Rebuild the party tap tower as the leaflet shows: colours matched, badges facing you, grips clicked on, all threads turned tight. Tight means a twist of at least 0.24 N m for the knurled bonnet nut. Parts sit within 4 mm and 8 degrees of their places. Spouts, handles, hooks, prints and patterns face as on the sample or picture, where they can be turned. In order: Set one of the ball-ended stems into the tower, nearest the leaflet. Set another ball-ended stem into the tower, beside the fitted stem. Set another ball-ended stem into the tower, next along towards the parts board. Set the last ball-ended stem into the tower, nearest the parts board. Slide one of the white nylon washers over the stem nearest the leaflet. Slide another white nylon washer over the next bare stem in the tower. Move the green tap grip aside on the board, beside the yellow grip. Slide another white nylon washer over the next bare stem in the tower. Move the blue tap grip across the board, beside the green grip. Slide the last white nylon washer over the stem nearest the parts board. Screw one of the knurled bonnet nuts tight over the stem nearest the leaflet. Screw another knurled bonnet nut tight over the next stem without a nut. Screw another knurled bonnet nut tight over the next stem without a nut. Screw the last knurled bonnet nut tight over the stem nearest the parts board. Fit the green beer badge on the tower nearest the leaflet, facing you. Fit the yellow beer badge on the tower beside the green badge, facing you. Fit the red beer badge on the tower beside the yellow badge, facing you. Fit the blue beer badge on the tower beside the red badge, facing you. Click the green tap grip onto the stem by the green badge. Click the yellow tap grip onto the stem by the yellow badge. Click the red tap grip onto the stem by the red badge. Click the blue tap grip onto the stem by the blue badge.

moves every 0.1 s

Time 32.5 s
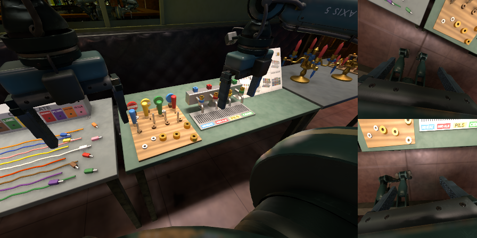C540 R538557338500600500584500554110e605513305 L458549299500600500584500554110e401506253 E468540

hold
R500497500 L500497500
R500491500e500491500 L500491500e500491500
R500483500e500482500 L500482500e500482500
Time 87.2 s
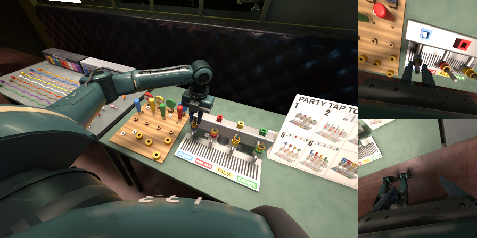C545 R613556244500600500586500449110e613512170 L515610356499600500591501458023e442560339 E532545

hold
hold
hold
hold
hold
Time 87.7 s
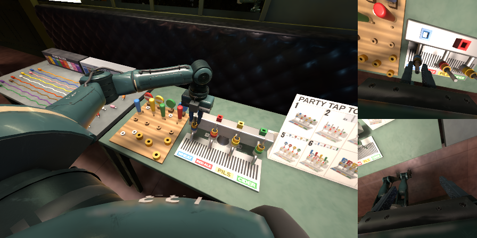C545 R613556244500600500586500449110e613512170 L515610356499600500591501458023e442560339 E532545

L500494500
L500486500
L499472501e499485503
L495463501500500500512
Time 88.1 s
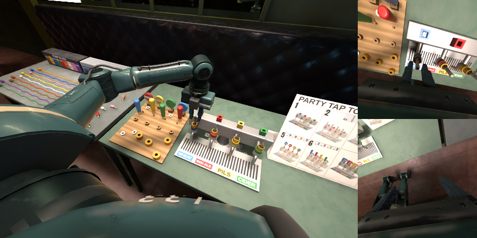C545 R613556244500600500586500449110e613512169 L515604356499600500591501458023e442557340 E532545

L480469503
L463483505
L452502507
L449515507
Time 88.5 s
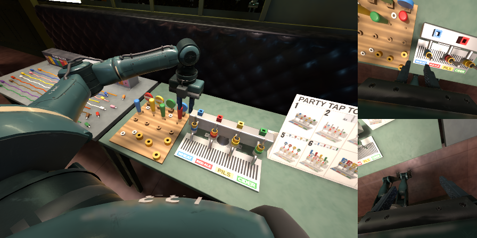C545 R613556244500600500586500449110e613512170 L501596358500600500591500458035e430553338 E532545

L449522507
L449523507
L449523506
L448522506
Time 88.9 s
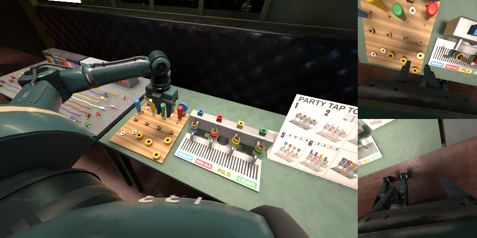C545 R613556244500600500586500449110e613512169 L480606361500600500591500458035e411553329 E532545

L448522507
L449522507
L449522507
L449522507
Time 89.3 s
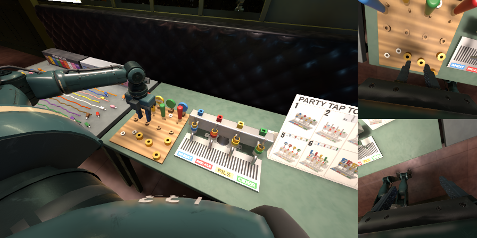C545 R613556244500600500586500449110e613512169 L458615363500600500591500458035e398550319 E532545

L449522506
L449522506
L453522506
L458523506
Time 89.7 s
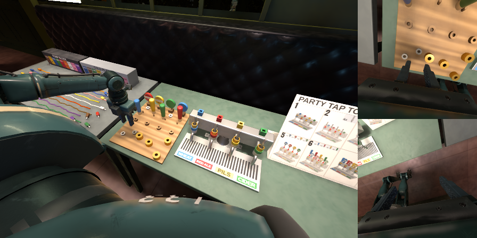C545 R613556244500600500586500449110e613512170 L437625366500600500591499459035e391545311 E532545

L469524504
L480524502
L491518501
L497512501
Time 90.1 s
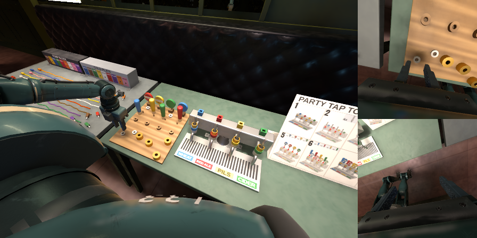C545 R613556244500600500586500449110e613512169 L427634367501600500591499459035e390546311 E532545

L499506500
hold
hold
L500505500
